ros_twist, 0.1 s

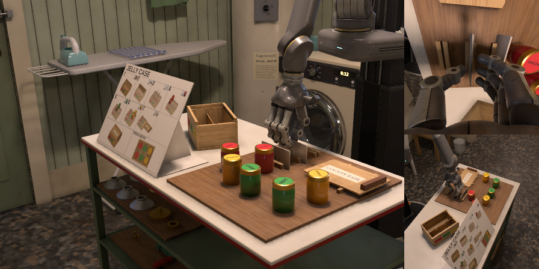R 444 285 76, 8 3 -100, 95 30 8, 22, tips 0 -24 175, 30 21 178, 0 22 178, -30 21 178. Base. Camera 1110 1615 610, -27 -91 -33, -95 29 -4

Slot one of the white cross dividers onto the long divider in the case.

twist: {linear: {x: 0.000, y: 0.000, z: 0.000}, angular: {x: 0.00, y: 0.00, z: 0.00}}
gripper: {position: 0.018}
thumb: {thumb_x: 0.000, thumb_y: 0.042, thumb_z: 0.000}
index: {index_x: 0.000, index_y: -0.041, index_z: 0.001}
middle: {middle_x: 0.000, middle_y: -0.041, middle_z: 0.000}
ring: {ring_x: 0.000, ring_y: -0.041, ring_z: 0.000}
cmd_vel: {linear: {x: 0.000, y: 0.000}, angular: {z: 0.00}}
